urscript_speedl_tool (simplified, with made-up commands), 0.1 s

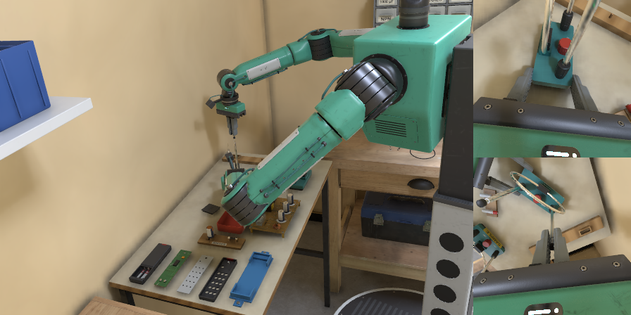R -88 690 1594, -1 100 0, -76 -1 65, 7. L -92 866 1490, -6 57 82, 100 1 6, 58. Base. Camera 887, -5 45 89, 99 11 0

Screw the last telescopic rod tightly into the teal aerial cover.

right: speedl(in_tool([0.000, 0.000, 0.000, 0.00, -0.03, 2.24]), a=5)
right: rq_move(255)
left: speedl(in_tool([0.000, 0.000, 0.000, 0.00, 0.00, 0.00]), a=5)
left: rq_move(134)
set_base([0.000, 0.000, 0.00])
